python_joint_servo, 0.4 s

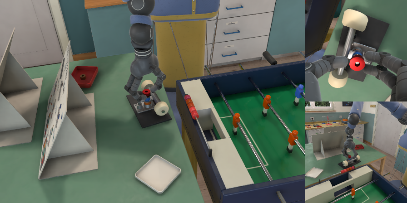R joints 127 21 -146 109 -41 21 -137, 752 -169 829, 1 1 -100, 59 -81 0, 32, tips 0 -28 158, 15 27 160, -15 26 160. Torso joints 567. Base. Camera 1699 -80 1576, -77 -6 -64, -2 100 -6
arm.servo_j([2.216, 0.361, -2.554, 1.894, -0.720, 0.358, -2.383])
arm.gripper.move(0.032)
arm.move_thumb(0.000, -0.028, 0.158)
arm.move_index(0.015, 0.027, 0.160)
arm.move_middle(-0.015, 0.026, 0.160)
torso.move(0.567)
base.move(0.000, 0.000, 0.000)

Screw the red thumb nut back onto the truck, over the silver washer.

arm.servo_j([2.190, 0.395, -2.499, 1.889, -0.787, 0.346, -2.800])
arm.move_index(0.015, 0.026, 0.160)
